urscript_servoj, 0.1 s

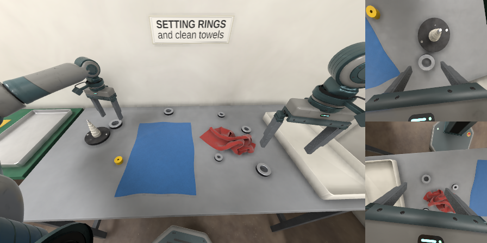R joints 104 57 -84 129 -73 99 -107, 449 -272 1000, 0 0 -100, 0 100 0, 128. L joints 89 67 -85 94 90 -94 25, 588 494 894, 0 0 -100, 5 100 0, 97. Torso joints 617. Base. Camera 136 16 1348, 72 14 -68, 18 -98 0
servoj([1.8172, 0.9959, -1.4700, 2.2489, -1.2723, 1.7234, -1.8589]) # right
rq_move(0) # right
servoj([1.5512, 1.1616, -1.4826, 1.6412, 1.5655, -1.6376, 0.4290]) # left
rq_move(61) # left
set_torso([0.617])
set_base([0.000, 0.000, 0.0000])

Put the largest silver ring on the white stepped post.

servoj([1.5002, 1.1652, -1.4933, 1.6428, 1.5408, -1.5800, 0.4260]) # left
set_base([0.000, 0.000, 0.0004])
